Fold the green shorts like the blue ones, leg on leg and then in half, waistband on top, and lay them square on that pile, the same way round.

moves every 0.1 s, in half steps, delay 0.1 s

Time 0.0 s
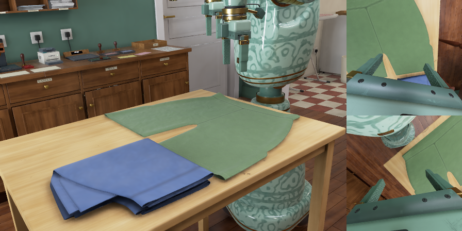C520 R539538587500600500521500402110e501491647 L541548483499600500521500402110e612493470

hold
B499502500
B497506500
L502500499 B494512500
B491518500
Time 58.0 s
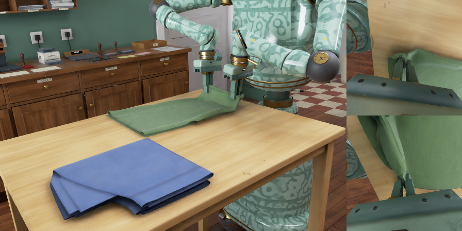C520 R530590571500599487419492442008e485509628 L552589544492599511419500442010e604550486

R479474483500500494500 L478474481
R479474485500500494500 L477474484
R477472484500500492500 L479474485498500501500
R479474485502500491500 L479474483
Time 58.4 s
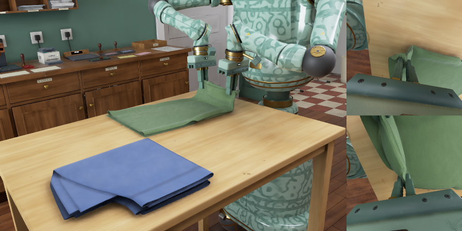C520 R525584567506599487419497442008e484505631 L546583540492599511419500442010e600546484

R481474484500500494500 L479476485
R487484491 L487484491499500498500
R495494497499500498500
hold
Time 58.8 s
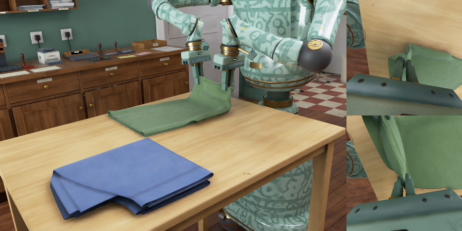C520 R522580565509599487419500442008e484503632 L544579538493599510419500442010e597543482

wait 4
R501500502
hold
hold
hold
R489482491 L487484489e494496500
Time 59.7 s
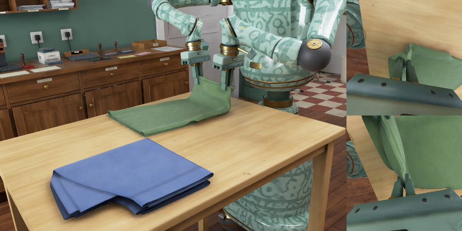C520 R522581565509599487419500442008e484503632 L544579538493599510419500442010e597543483

R476468482 L474470480e486484496
R468460476 L468462476501502502500e481474491
R471460477 L468464476
R471460477 L468464476
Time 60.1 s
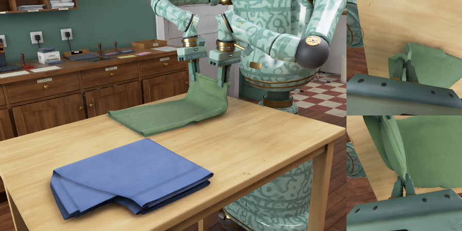C520 R516573561509599487419500442008e484498631 L537573533492599511418500442010e594538481

R469462478499500498500 L468462476
R468460476 L468462476501500502500
R470460475 L468462476
R471464477498500501500 L469466478
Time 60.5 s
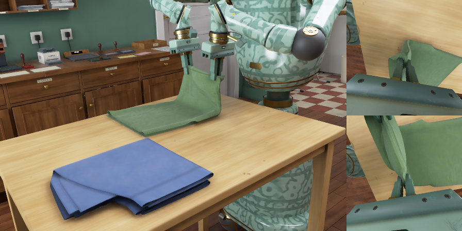C520 R509565556510599487419501442008e484494630 L531565528492599511418500442010e590532479

R471466477 L466466476501500502500
R469468478 L466466476502498501500e486484502
R469468478 L468466476502500501500
R469468478 L468466476502500501500
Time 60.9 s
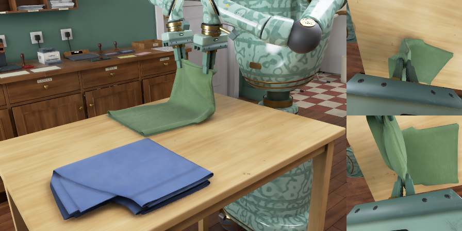C520 R503560551510599486419500442008e484490628 L524559524491599513419500442010e586527480

R469466478 L466468476501500502500
R468466476 L466466476
R471470479 L471470479501500502500
R482480486 L482480486
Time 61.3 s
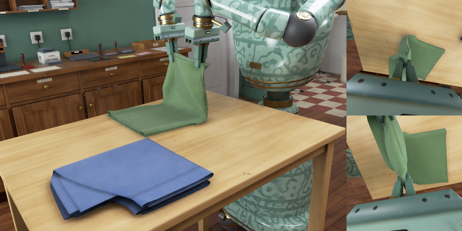C520 R497553546510599486419500442008e485487624 L517552519491599513418500442010e582522480

hold
L500496500
hold
hold
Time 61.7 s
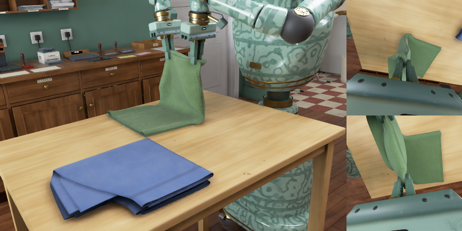C520 R495551545510599486419500442008e485487624 L516550517490599514418500442010e582521480

hold
hold
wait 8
R502496501e498500501 Le497506497
Re498504501 Le494508493
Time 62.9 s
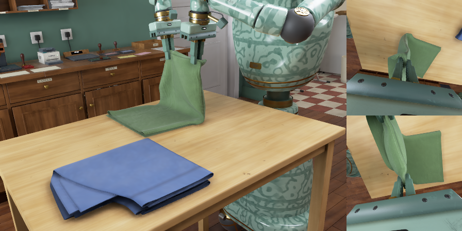C520 R495551545510599486419500442008e485487624 L516550517490599514418500442010e582522480

Re496508501 L500498500e493508490
Re494512500 L500494500e492504488
R500496500e494516500 Le490506486
Re492518500 Le489506484
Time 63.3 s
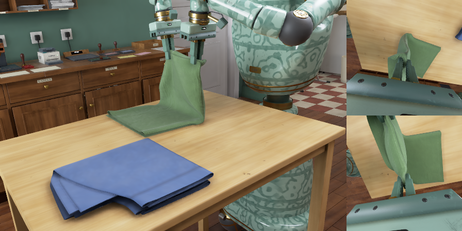C520 R495551545510599486419500442008e484489624 L516550518490599514418499442010e580523478

Re492518500 Le489508482
Re492520500 Le487506483
Re492520500 Le487506483
R502496501e492520500 Le487506483
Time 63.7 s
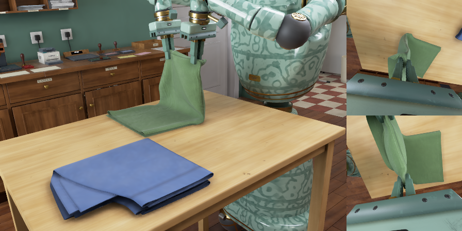C520 R495551545510599486419500442008e482494624 L516550517490599513418499442010e577525474

Re491520498 Le487506483
Re491522498 Le487506483
Re491524498 L500498500e486508485
Re491524498 Le488508487
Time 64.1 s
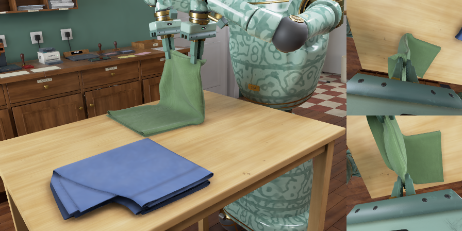C520 R495551545510599486419500442008e480498624 L516550517490599513418499442010e574526471

R502500501e493520496 Le490506488
Re495516497 L502500501e491506490
Re495514497 Le493506491
R500500500e497512497 L500502500e496504493
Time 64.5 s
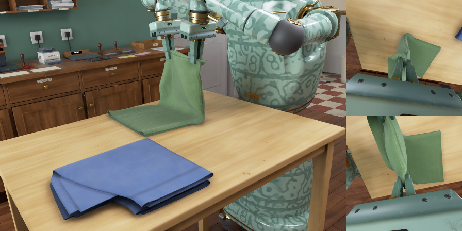C520 R495551545510599486419500442008e479502624 L516550518490599514418499442010e572528469

R500500500e497508497 Le497502497
hold
hold
hold
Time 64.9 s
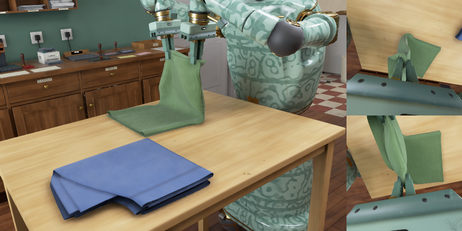C520 R495551545510599486419500442008e478503624 L516550517490599514418499442010e571528469

hold
hold
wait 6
R492506494 L492508494500498500500
R482514488 L482516486502498499500
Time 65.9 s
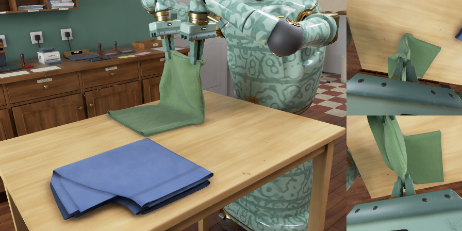C520 R495551545510599486419500442008e478503623 L515550517490599514418499442010e571528469

R477520484499500498500 L476520482
R477520486 L476520482
R477522486 L479522483501498502500
R477526486500500500500 L479528483
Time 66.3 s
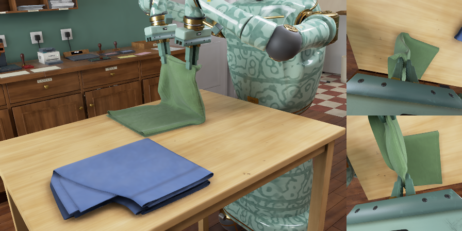C520 R490556542511598486419501442008e478506621 L510554514490598515419501442010e570533470

R479528483501500498500 L477530484502500499500
R479526483 L477528484502500499500
R477526484 L477526484
R477526484500500500500 L479526483502500501500e491532511
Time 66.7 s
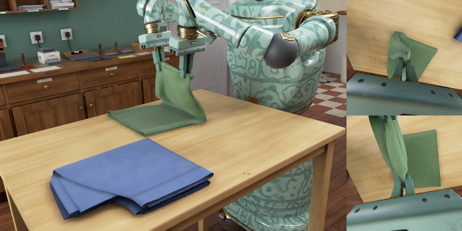C520 R485562538512598487419502442008e477509617 L505561510490598516419502441010e569538471

R479528483 L479528483
R479528483502500499500 L476530482502500499500
R479526485 L477528484
R477526486 L479526485502500499500
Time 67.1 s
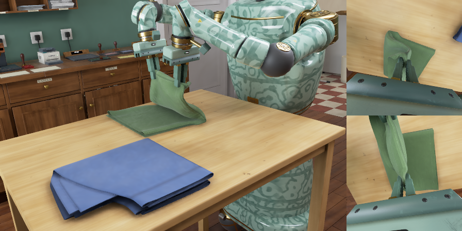C520 R480568534512598488419503442008e477513613 L500567506491598518419503442010e567544474

R477526486499500498500 L479528483
R479528483 L477528484
R476528482 L476530482502500501500
R476528482502500499500 L476528482
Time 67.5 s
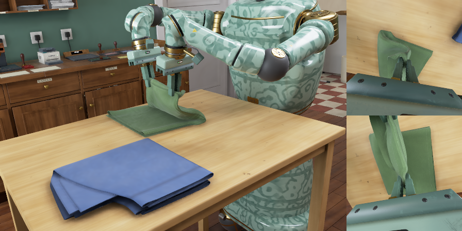C520 R474575531514598488419504442008e477517608 L494574502491598520419504442010e565548477

R476530482501500498500 L474530482502498499500
R477532484 L474532480
R475532484501500498500 L474530482500500500500
R476530482 L474530482502500499500e481512528
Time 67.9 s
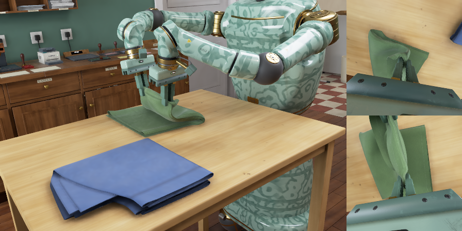C520 R469582527515598489419506441008e479521602 L489581498492597521419506442010e562551482

R476530482 L476532480
R474530482500502500500 L476532482
R476530482501500498500 L474530482500500500500
R476530482 L474530480502500499500
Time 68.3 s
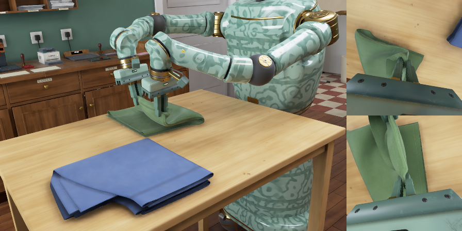C520 R464587523516598490419508442008e481526595 L484587495493597522419507442010e558551488

R474532482502500499500 L474532480
R476528482 L476528482500500500500
R487518489 L484516488
L495504495
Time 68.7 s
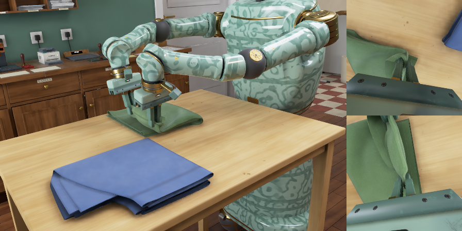C520 R459594520518598491419509442008e486531586 L479593491494597524419509442010e552546494

R500498500
hold
hold
hold
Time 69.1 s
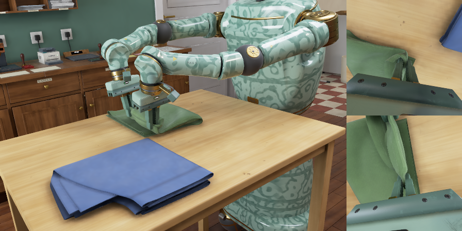C520 R459594519517598491419509442008e486531586 L478594491493597524419509442010e553546494

hold
hold
R501496502 L501496502
hold
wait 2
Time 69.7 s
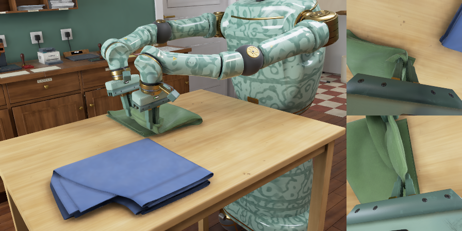C520 R459594520517598491419509442008e486530586 L478593491493597524419509442010e553546494

R497504497498500501500 L499502498498500499500
R495508495497502503513 L497506497494500500511
R495506495 L497506497494500502500
R498500499499500502521 L499502498494500502520
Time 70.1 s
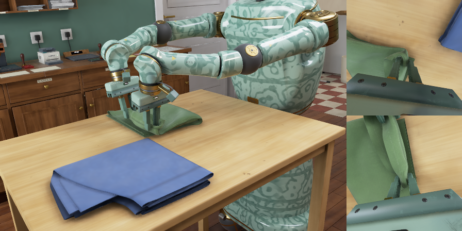C520 R458595519516598490419507442035e486531586 L478594490493598521419507442036e552546495

R502496499499500504500 L500498500497500503500
R500496500497500505521 L501498502497500503521
L501498502497500503500
R498498501499500502520 L501498502497500503521
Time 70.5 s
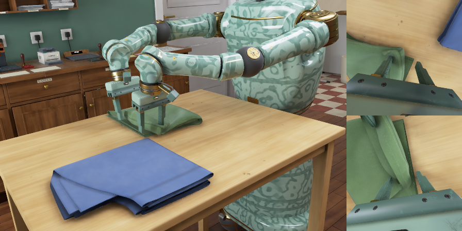C520 R458595518513598488419504442078e485531587 L477594490491598518419503442077e553548493

R500498500499500504500
R500498500497500505521 L502498499497500503521
R500498500497500505500
L501498502497500503500
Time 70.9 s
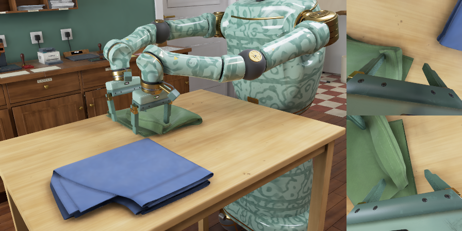C520 R457595518510599487419501442104e484530589 L477594490489598516419501441104e554549492

L501498502
hold
hold
hold
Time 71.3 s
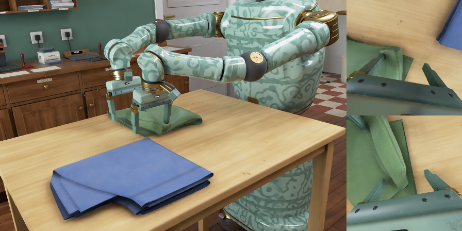C520 R457595518510599487419501442104e484530589 L477594490489598516419500441104e555550492

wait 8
R502500501501500502500 L501492502499500498500
R504500501501500504500 L501486502
R504500501 L501482504498502499500
R504498499502500501500 L501482504
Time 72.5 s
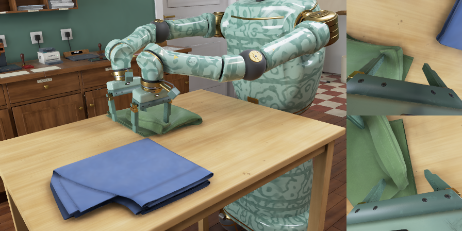C520 R458595518508599488419500442104e484530590 L477593491490598515419501441104e554549492

R506500498 L503490512498500499500
L507498519
R504500501 L510502522
R504500501 L510500522
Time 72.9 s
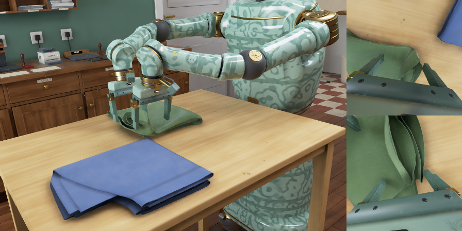C520 R458595518508599489419500442104e484530589 L478591493491599514419500442104e555550492

R506500500 L510500520499500498500
L510502520
R504500499 L507508517498500499500
R504502499 L503514510
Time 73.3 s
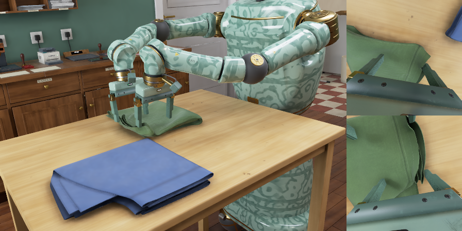C520 R459596518508599489419500442104e484530589 L480592497491599513419501442104e556553491

R504504501 L500518506498500499500
R502504499 L499516504
R495500495499500502500 L491510496
R489498489497500505500 L482502488499500502500
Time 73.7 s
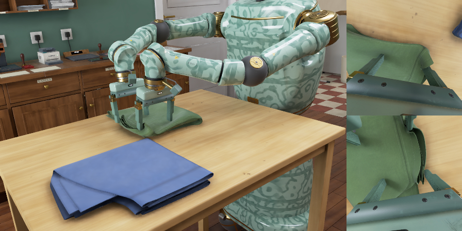C520 R460597518508599489419500442104e484531589 L480595498492599512419500442104e555553493

R482496486 L477496486
R481496484497500503500 L477496484497500503500
R481496484497500505500 L476496482
R484496486497498505500 L479498483497500503500
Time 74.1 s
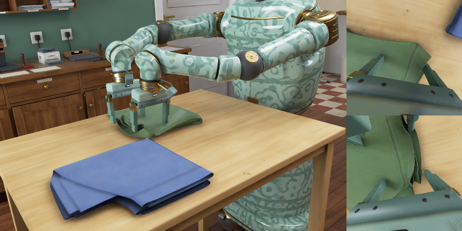C520 R455596514505599486419496442104e487532584 L474595494491599510419498442104e551547497

R488496493 L487496489
hold
L500498500
hold
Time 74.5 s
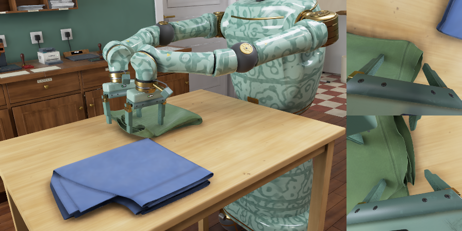C520 R453596513504599486419495441104e489532582 L472595493490599509419497442104e550545499

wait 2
R491496496495502505500 L500490500501500502500
R481492491493502510500 L500482500
R475488490491500511500 L500478500501500502500
R475488490491500511500 L502478499501500502500
